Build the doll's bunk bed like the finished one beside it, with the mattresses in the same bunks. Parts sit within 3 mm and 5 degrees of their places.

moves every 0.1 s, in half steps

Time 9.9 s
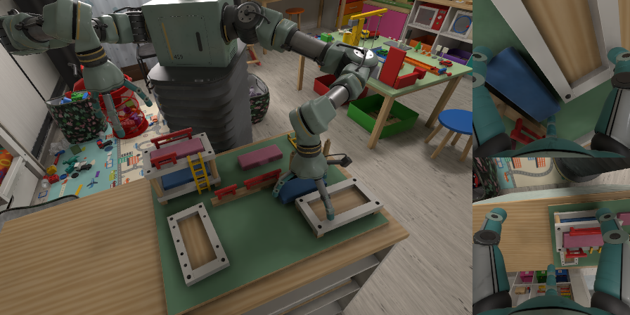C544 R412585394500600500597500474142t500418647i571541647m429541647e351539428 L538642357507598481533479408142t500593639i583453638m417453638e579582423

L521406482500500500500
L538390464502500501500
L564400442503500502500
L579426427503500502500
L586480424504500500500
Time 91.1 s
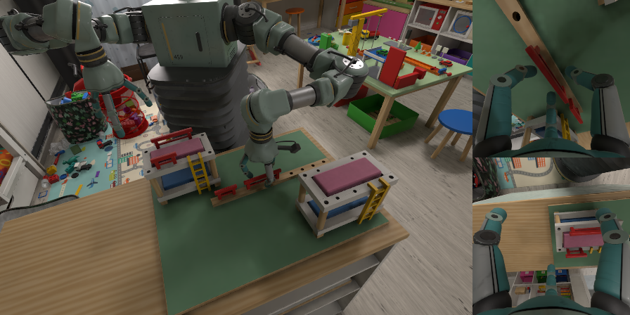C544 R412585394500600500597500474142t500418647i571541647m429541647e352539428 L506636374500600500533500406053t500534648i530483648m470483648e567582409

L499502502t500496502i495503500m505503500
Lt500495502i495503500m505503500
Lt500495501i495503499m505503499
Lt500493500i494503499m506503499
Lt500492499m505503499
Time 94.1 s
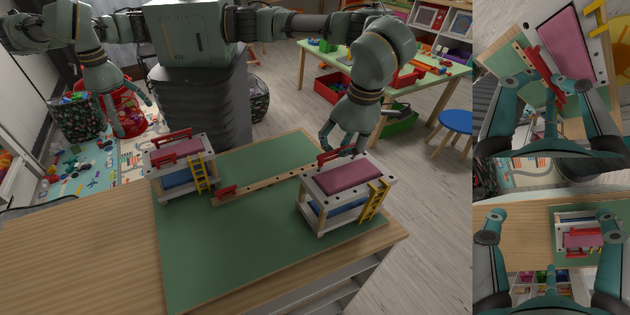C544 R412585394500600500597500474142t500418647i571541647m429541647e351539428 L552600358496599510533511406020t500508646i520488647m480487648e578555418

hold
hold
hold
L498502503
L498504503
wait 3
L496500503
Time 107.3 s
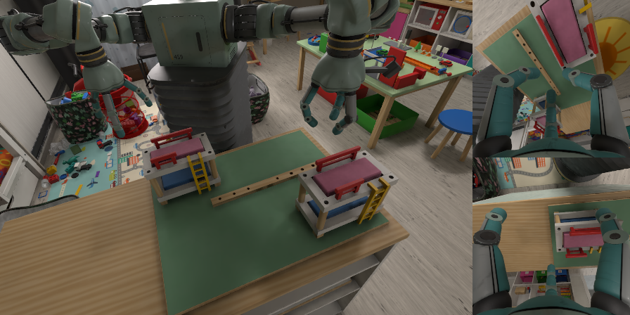C544 R412585394500600500597500474142t500418647i571541647m429541647e351539428 L542580361499600500535500406042t500529646i525485646m475485647e577546418

hold
hold
hold
hold
hold
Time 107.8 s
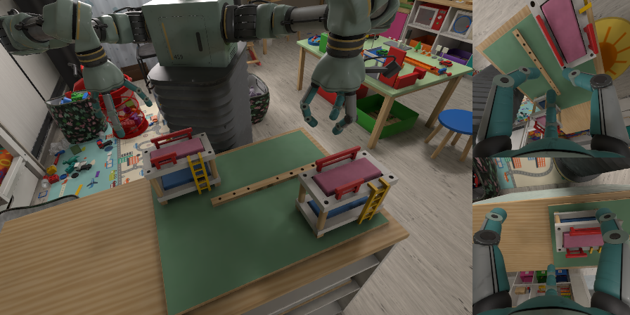C544 R412585394500600500597500474142t500418647i571541647m429541647e351539428 L542580361499600500535500406042t500529646i525485646m475485647e577546418

done
